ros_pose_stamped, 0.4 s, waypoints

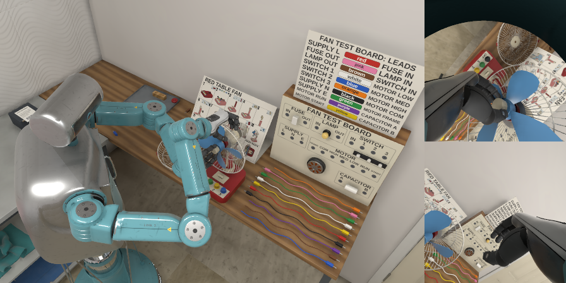R 548 -87 470, 53 1 -85, 76 45 47, 34, tips 15 23 125, 21 71 125, 4 71 126. L 542 27 263, 86 50 1, 4 -8 100, 27, tips 17 -23 125, 21 -65 125, 4 -65 125. Base. Camera 174 -850 1281, 27 65 -71, 93 -36 2
right_pose: {position: {x: 0.5482, y: -0.0867, z: 0.4696}, orientation: {x: 0.504, y: 0.820, z: 0.148, w: 0.230}}
right_gripper: {position: 0.0337}
right_thumb: {thumb_x: 0.0153, thumb_y: 0.0226, thumb_z: 0.1246}
right_index: {index_x: 0.0214, index_y: 0.0712, index_z: 0.1252}
right_middle: {middle_x: 0.0036, middle_y: 0.0713, middle_z: 0.1257}
left_pose: {position: {x: 0.5421, y: 0.0271, z: 0.2631}, orientation: {x: 0.377, y: 0.596, z: 0.629, w: 0.327}}
left_gripper: {position: 0.0274}
left_thumb: {thumb_x: 0.0167, thumb_y: -0.0228, thumb_z: 0.1247}
left_index: {index_x: 0.0212, index_y: -0.0652, index_z: 0.1247}
left_middle: {middle_x: 0.0042, middle_y: -0.0652, middle_z: 0.1248}
base: {forward: 0.0000, left: 0.0000, turn_left: 0.000}

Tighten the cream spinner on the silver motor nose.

right_pose: {position: {x: 0.5484, y: -0.0868, z: 0.4696}, orientation: {x: 0.504, y: 0.820, z: 0.148, w: 0.230}}
right_gripper: {position: 0.0340}
right_thumb: {thumb_x: 0.0154, thumb_y: 0.0225, thumb_z: 0.1247}
left_pose: {position: {x: 0.5424, y: 0.0271, z: 0.2629}, orientation: {x: 0.375, y: 0.596, z: 0.630, w: 0.327}}
left_gripper: {position: 0.0385}
left_thumb: {thumb_x: 0.0157, thumb_y: -0.0188, thumb_z: 0.1237}
left_index: {index_x: 0.0212, index_y: -0.0722, index_z: 0.1247}
left_middle: {middle_x: 0.0041, middle_y: -0.0733, middle_z: 0.1258}
base: {forward: 0.0001, left: 0.0001, turn_left: 0.000}
